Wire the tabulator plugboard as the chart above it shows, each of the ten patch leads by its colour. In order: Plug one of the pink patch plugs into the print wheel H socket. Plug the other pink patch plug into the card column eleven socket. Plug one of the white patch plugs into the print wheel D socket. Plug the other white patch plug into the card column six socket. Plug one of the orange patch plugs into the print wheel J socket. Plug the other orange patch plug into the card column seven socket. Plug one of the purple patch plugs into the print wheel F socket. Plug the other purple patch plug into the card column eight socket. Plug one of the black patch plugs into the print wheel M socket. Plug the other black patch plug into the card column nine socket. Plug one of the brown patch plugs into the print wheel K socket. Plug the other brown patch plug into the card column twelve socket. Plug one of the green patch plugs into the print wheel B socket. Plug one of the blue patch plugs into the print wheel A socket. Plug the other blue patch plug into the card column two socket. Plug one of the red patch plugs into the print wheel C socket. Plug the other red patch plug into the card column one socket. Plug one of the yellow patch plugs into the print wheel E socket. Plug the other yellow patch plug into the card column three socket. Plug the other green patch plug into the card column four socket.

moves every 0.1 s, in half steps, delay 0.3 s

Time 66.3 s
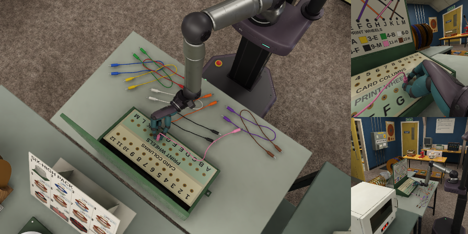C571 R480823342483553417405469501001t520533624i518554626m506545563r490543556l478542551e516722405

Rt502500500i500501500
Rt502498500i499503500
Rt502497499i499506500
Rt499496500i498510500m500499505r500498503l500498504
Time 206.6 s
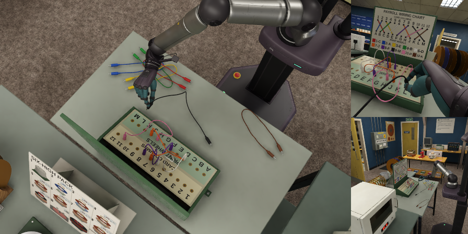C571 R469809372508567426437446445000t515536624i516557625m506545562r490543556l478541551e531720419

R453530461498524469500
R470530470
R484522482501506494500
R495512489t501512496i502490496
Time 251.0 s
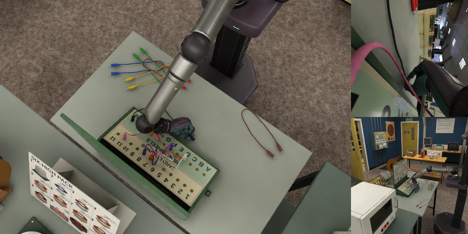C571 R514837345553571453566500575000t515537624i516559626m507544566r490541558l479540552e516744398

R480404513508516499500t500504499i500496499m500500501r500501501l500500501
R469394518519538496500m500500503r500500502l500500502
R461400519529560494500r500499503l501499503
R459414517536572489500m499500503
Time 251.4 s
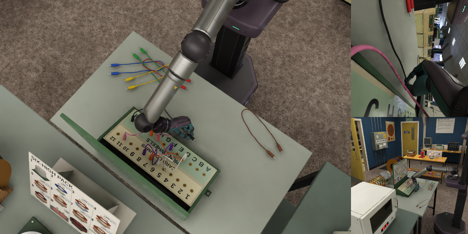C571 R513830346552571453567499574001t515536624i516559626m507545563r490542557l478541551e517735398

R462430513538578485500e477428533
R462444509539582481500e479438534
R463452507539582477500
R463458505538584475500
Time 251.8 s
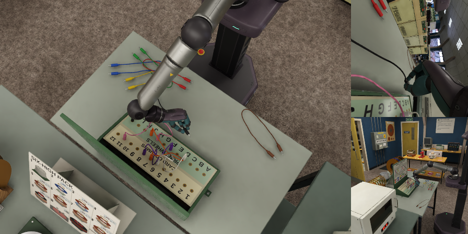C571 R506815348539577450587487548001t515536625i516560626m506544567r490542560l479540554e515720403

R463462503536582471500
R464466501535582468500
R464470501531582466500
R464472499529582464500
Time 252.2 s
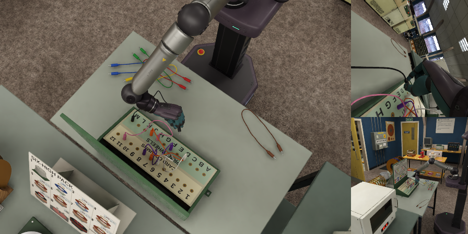C571 R500808349526584453595470499001t515536625i516560626m506544568r490541560l479540554e513711408

R464474499526582459500
R462476497524582457500
R462480497520582454500
R462482497516582454500t501506498i501494498
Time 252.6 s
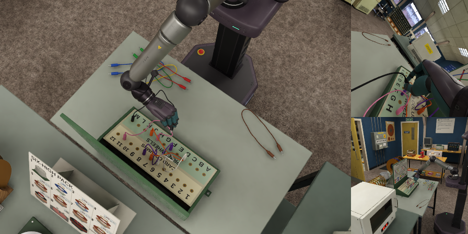C571 R493803349522588457576457451001t515536625i516560626m506544568r490541560l479540554e512705412

R462484497512580453500t501507498i501493498m500500499
R464486495507580450500t501506498i501494498
R464488495503580450500t500507498i501494498
R464492495499580449500t500508498i501493498m500500499r500500499l500501499
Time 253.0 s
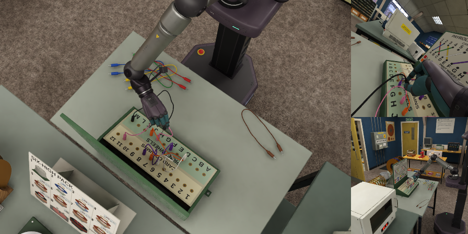C571 R487800348525587457532450419001t515536624i516559626m506544568r490541560l479540554e511700416

R465494493495578449500i501492498m500500498r500501498
R465496491491578448500t501510497i501491497m500500497l500501498
R465498489487578448500r500501498l500501498
R465500487483578449500m500500498r500501498
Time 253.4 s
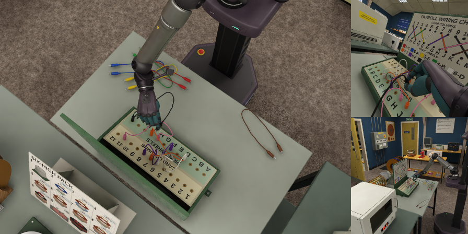C571 R481798346527580446479450416001t515536624i516559626m506544567r490542559l479541554e510696419

R466504483478578451500
R466510481474578454500l500500499e507522475
R465516475469576458500e509536465
R464524471467574461500e508548457
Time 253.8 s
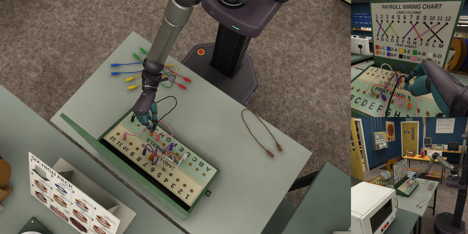C571 R475797343521567429432458440000t515536624i516559625m506545564r490543557l478542552e509696420

R462534465470562468500e502562456
R463546463477544479500
R468548467485526488500
R479540477t501508498i501492498r500500499
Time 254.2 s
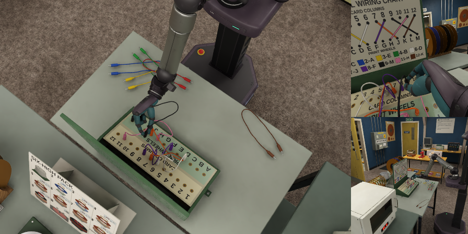C571 R468799338502551414406472481000t515536624i516559625m506545563r490543556l478542551e510703414

R487526488t502505499i501495499r500499500l501500501
R495514495t501505499i500496499m500500502r500499502l501499502
Rm500500503r500499503l501499503
Rm500499503
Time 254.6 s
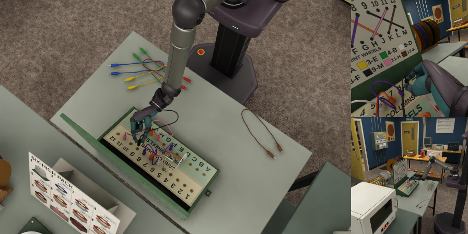C571 R463807332492544410402478498001t515536625i516559626m506545563r490543556l478542551e509712410

Ri501494498m500500503r500499502
hold
hold
hold
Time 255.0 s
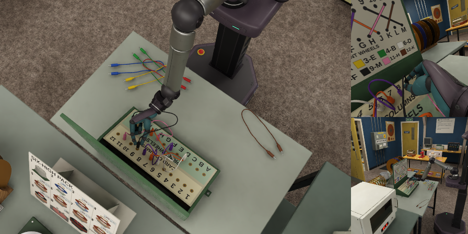C571 R463808332492543410402478498001t515536625i516560626m506544566r490542559l479541554e508713409

hold
hold
R499502506
R501506508t500507498i501493498l500500501
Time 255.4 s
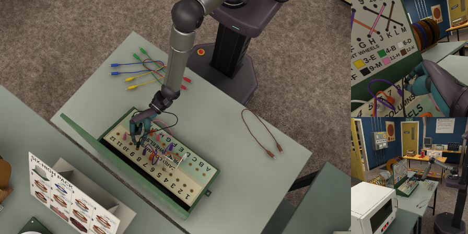C571 R463808332492544410402478498001t515536625i516559626m506544568r490541560l479541554e509713409

R501508508m500500499
R499508504r500501499l500500499
R498508502
R496508499
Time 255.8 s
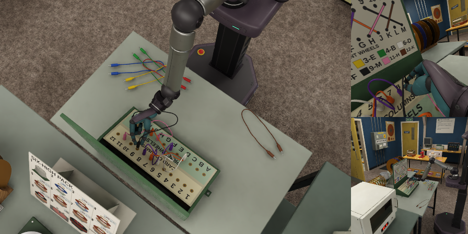C571 R463809332492544410403478498001t515536625i516559626m506544568r490541560l478541554e508714409

R496510499
R498510498
hold
R500504500
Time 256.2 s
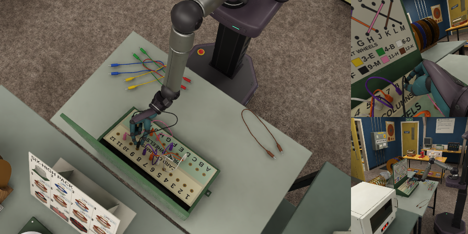C571 R462810332492543410403478498001t515536625i516559626m506544567r490542559l478541553e508715409

Rt500508498i501492498m500500499
Rt500509497i501491497r499500499
Rt501510497i502489497m500500498r499501498l500501499
Rt501512496i502488496m500500497l500501498
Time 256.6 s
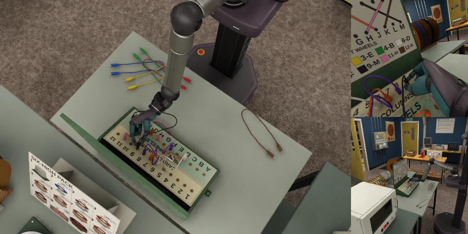C571 R462811332492543410403478498001t515536625i516559626m506544566r490542559l478541553e508716409

R498500500t501516495i502485495r500501498
R498500498500500498500t501517494i502484494
R497502496500500500500
R499506496500502502500t501517494i503483494m500501499r500500499
R498510498499502506500
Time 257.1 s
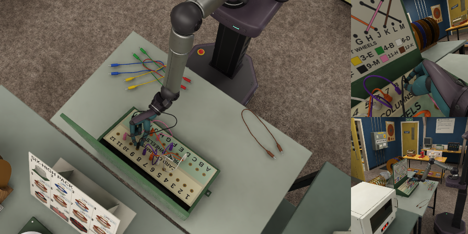C571 R462811332492543410403478498000t516536625i516558626m506544564r490543557l478542551e508717409

R500514498499502506500
R500514500501502506500
hold
hold
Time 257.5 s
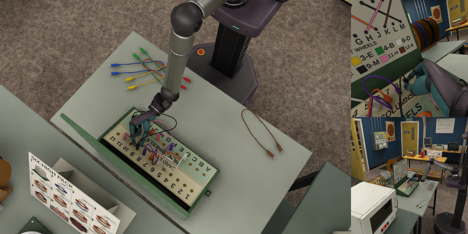C571 R462812331491543410403476499000t516537625i516558626m506545563r490543556l478542551e508718408

R502506498500500500500
hold
hold
hold
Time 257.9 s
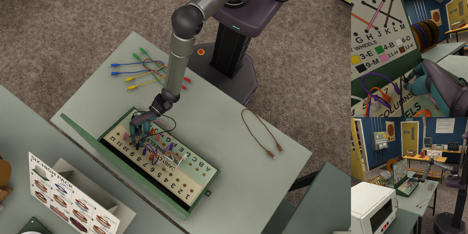C571 R462813331489543410403474500000t517537625i516558626m506545563r490543556l478542551e508719407

R502506498t500520492i503481492
R503508496500500502500t500523491i504477490
R503512496501500504500
R503514496501502504500t500523491
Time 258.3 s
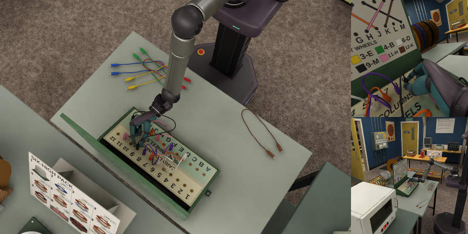C571 R462813331489542410403474500000t517537625i516558626m506545563r490543556l478542551e508719407

R503516496501502506500t500523490
R503518496501502506500
R501522496501502506500
R501522496
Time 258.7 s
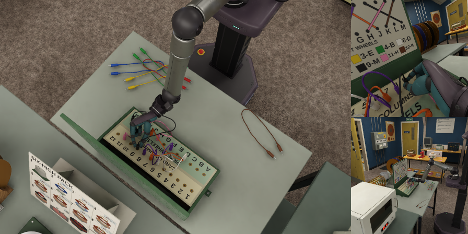C571 R462813331487542410404472500000t518537624i517558626m506545563r490543556l478542551e509721406

R501520494502500502500
R501518494
hold
hold
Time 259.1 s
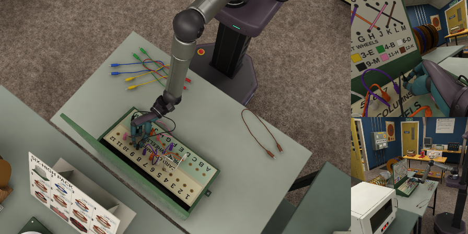C571 R462814331485541410405468502000t521539624i517558626m506545563r490543556l478542551e509723405

R501520492502500500500
R503524492502502502500
hold
hold
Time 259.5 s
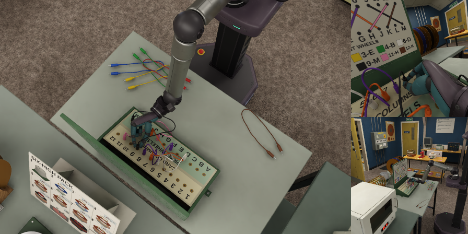C571 R462814331484540410406467502000t521539624i517558626m506545563r490543556l478542551e509724405

R501520490
hold
hold
hold
